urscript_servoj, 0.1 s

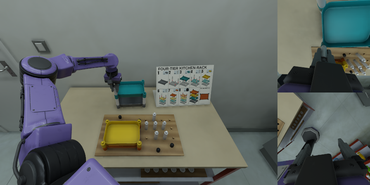R joints 165 -15 -52 100 52 -99 -23, 372 -454 475, 0 0 -100, 0 -100 0, 94. L joints 136 65 20 79 -43 -82 50, 496 540 187, 0 0 -100, 47 -88 0, 21. Torso joints 833. Base. Head 38 44. Camera 115 50 733, 57 44 -69, 61 -79 0
servoj([2.8767, -0.2680, -0.9047, 1.7510, 0.9083, -1.7341, -0.3951]) # right
rq_move(0) # right
servoj([2.3778, 1.1395, 0.3573, 1.3841, -0.7450, -1.4317, 0.8747]) # left
rq_move(199) # left
set_torso([0.833])
set_base([0.000, 0.000, 0.0000])
set_head([0.6564, 0.7612])

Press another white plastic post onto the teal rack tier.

servoj([2.8723, -0.2700, -0.8996, 1.7458, 0.9116, -1.7368, -0.3871]) # right
servoj([2.3226, 1.1250, 0.3701, 1.3554, -0.7388, -1.3929, 0.8430]) # left
rq_move(255) # left
set_head([0.6536, 0.7611])
